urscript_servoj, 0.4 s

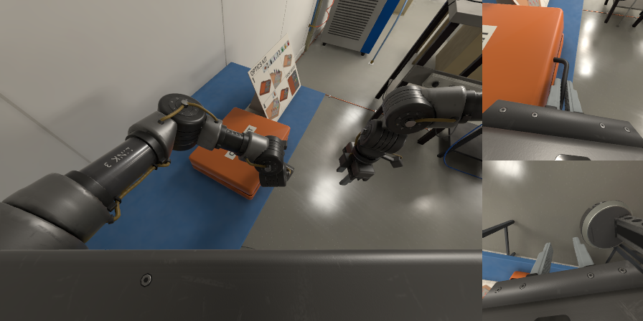R joints 101 52 -124 123 -65 -7 73, 410 -350 143, 0 0 -100, -100 9 0, 40. L joints 76 -14 -115 85 -51 -56 -34, 505 -153 85, 66 -28 -70, -51 -85 -14, 10. Torso joints 812. Base. Head 0 57. Camera 120 0 694, 54 0 -84, 0 -100 0
servoj([1.7613, 0.9069, -2.1572, 2.1494, -1.1378, -0.1303, 1.2702]) # right
rq_move(162) # right
servoj([1.3178, -0.2514, -2.0021, 1.4889, -0.8950, -0.9830, -0.5928]) # left
rq_move(233) # left
set_torso([0.812])
set_base([0.000, 0.000, 0.0000])
set_head([-0.0016, 1.0000])

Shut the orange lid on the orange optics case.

servoj([1.7627, 0.9078, -2.1569, 2.1494, -1.1385, -0.1285, 1.2695]) # right
servoj([1.2967, -0.2350, -1.9841, 1.4851, -0.8654, -0.9850, -0.6491]) # left
rq_move(255) # left
set_base([0.000, 0.000, -0.0002])
